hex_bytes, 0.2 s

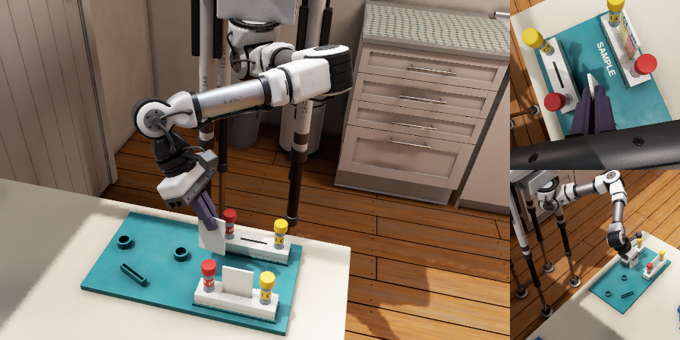R -49 581 616, 46 86 -20, -39 0 -92, 3. Camera 716, 3 59 80, 100 -5 0

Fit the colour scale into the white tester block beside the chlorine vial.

9696998C886B7FE72CFFF
